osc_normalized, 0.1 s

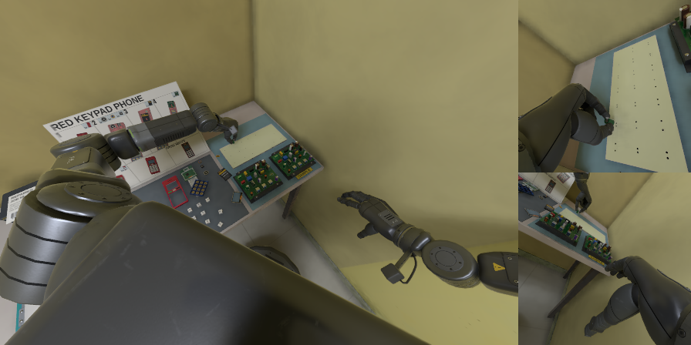R 330 -147 905, 19 23 -95, 63 72 30, 96, tips 15 -12 123, 21 106 124, 4 106 125, -13 107 122, -28 104 102. L 486 371 851, 0 0 -100, -100 4 0, 1, tips 15 -35 124, 16 -57 125, 6 -44 69, -10 -40 61, -21 -39 55. Base. Head 26 57. Camera 59 31 1424, 48 23 -85, 44 -90 0

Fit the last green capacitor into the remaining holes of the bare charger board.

[0.000, 0.000, 0.000, 0.000, 0.000, 0.000, -1.00, 0.000, 0.000, 0.000, 0.000, 0.000, 0.000, 0.000, 0.000, 0.000, 0.000, 0.000, 0.000, 0.000, 0.000, 0.000, -0.010, -0.037, 0.047, 0.000, -0.002, -0.134, 1.00, 0.000, 0.000, 0.000, 0.000, 0.000, 0.000, 0.000, 0.000, 0.000, 0.000, 0.000, 0.000, 0.000, 0.000, 0.000, 0.000, 0.000, 0.000, 0.000, 0.000]
